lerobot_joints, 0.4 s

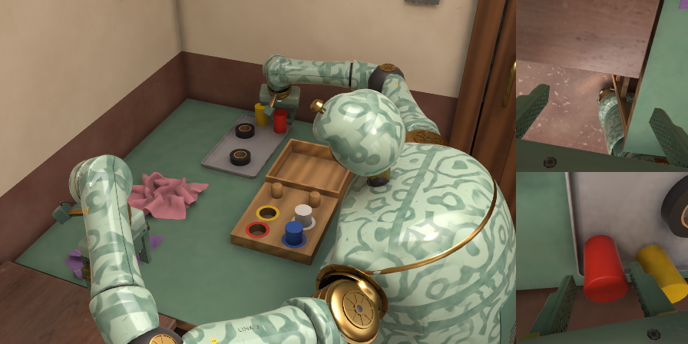R joints 118 64 -99 79 104 -104 -60, 619 -537 55, 14 -36 -92, 95 32 2, 58. L joints 146 59 -100 103 164 -135 96, 502 317 224, 0 0 -100, 0 -100 0, 110. Torso joints 139. Base. Camera -40 808 955, 39 -70 -59, -88 -47 -3
{"right_j1.pos": 117.6, "right_j2.pos": 63.6, "right_j3.pos": -99.4, "right_j4.pos": 78.8, "right_j5.pos": 103.8, "right_j6.pos": -103.9, "right_j7.pos": -59.6, "right_grip.pos": 52, "left_j1.pos": 146.2, "left_j2.pos": 58.8, "left_j3.pos": -100.4, "left_j4.pos": 102.8, "left_j5.pos": 163.8, "left_j6.pos": -135.0, "left_j7.pos": 96.1, "left_grip.pos": 100, "t1.pos": 138.8, "forward.pos": 0.0, "left.pos": 0.0, "turn_left.pos": 0.0}

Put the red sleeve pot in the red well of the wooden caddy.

{"right_j1.pos": 117.6, "right_j2.pos": 63.6, "right_j3.pos": -99.4, "right_j4.pos": 78.9, "right_j5.pos": 103.9, "right_j6.pos": -104.2, "right_j7.pos": -59.4, "right_grip.pos": 27, "left_j1.pos": 146.2, "left_j2.pos": 58.8, "left_j3.pos": -100.4, "left_j4.pos": 102.8, "left_j5.pos": 163.8, "left_j6.pos": -135.0, "left_j7.pos": 96.1, "left_grip.pos": 100, "t1.pos": 138.8, "forward.pos": 0.0, "left.pos": 0.0, "turn_left.pos": 0.0}
